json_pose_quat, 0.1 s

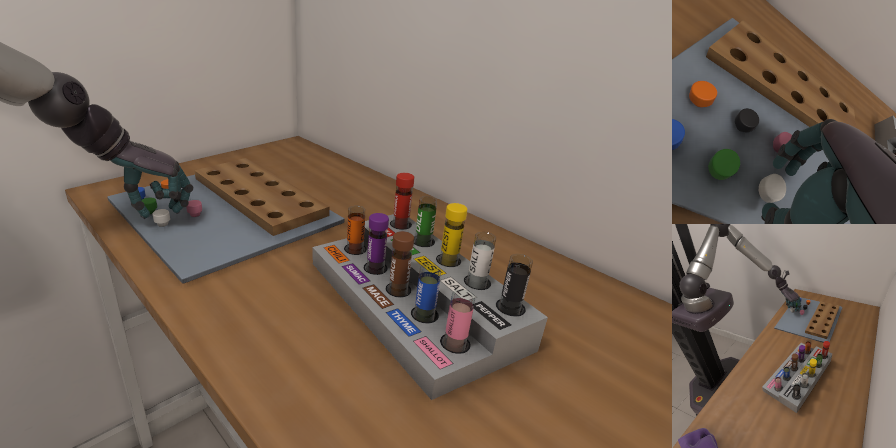R 435 341 45, 0 0 -100, 99 -10 0, 36, tips 15 21 124, 24 71 125, 6 73 125, -10 40 66, -21 39 59. Base. Camera 184 -438 435, 57 67 -48, 77 -64 2
{"arm": {"position": [0.435, 0.341, 0.045], "rotation": [0.001, 0.743, 0.669, -0.002], "gripper": 0.036, "thumb": [0.015, 0.021, 0.124], "index": [0.024, 0.071, 0.125], "middle": [0.006, 0.073, 0.125], "ring": [-0.010, 0.040, 0.066], "little": [-0.021, 0.039, 0.059]}, "base": [0.000, 0.000, 0.000]}

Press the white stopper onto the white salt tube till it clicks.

{"arm": {"position": [0.436, 0.341, 0.035], "gripper": 0.029, "thumb": [0.015, 0.024, 0.124], "index": [0.024, 0.066, 0.125], "middle": [0.006, 0.069, 0.125], "little": [-0.021, 0.039, 0.058]}}
